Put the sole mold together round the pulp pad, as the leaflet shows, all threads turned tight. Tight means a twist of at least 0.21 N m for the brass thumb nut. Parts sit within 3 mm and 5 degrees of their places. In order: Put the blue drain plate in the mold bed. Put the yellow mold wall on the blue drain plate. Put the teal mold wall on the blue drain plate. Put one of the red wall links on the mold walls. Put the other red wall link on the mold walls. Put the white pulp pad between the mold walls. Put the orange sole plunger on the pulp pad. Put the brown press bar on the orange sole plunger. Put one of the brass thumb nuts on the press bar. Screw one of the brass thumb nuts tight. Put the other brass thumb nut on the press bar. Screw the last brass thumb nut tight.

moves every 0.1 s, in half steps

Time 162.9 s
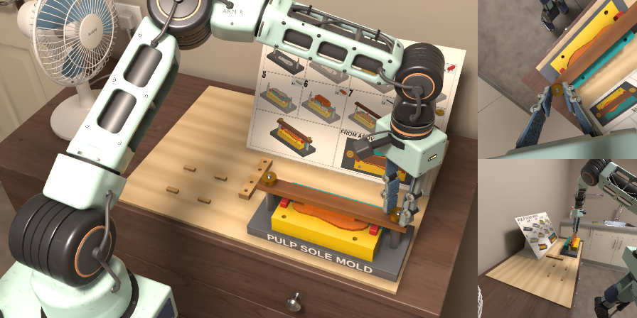C542 R556688423500600500444500583027e472598442

R498498500500452500500
R498500500500426500500
R500500500500406500500
R502500500500398500500e504478477
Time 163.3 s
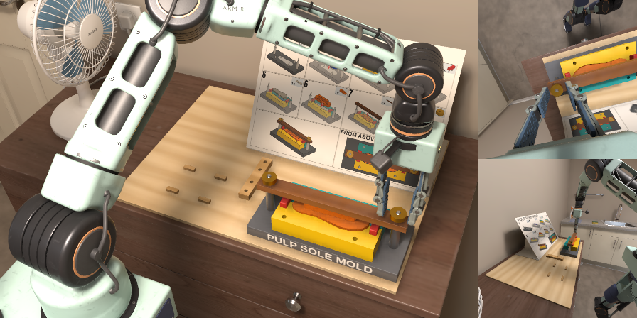C542 R556688423500600500408500538041e472593438

R500500500500396500500
R500500500500396500500
R500500498500396500500
R500500500500396500500
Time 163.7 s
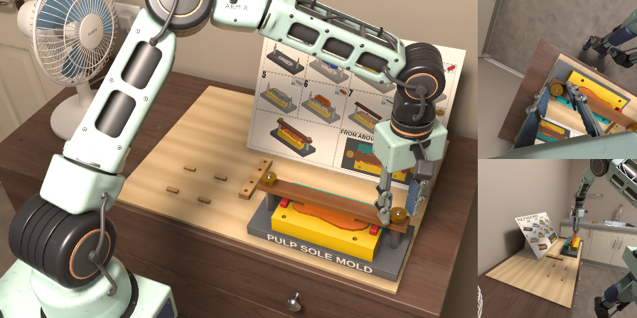C542 R556688423500600500408500462041e473588432

R500500500500396500500
R500500500500396500500e506482475
R500500500500396500500
R498500500500396500500
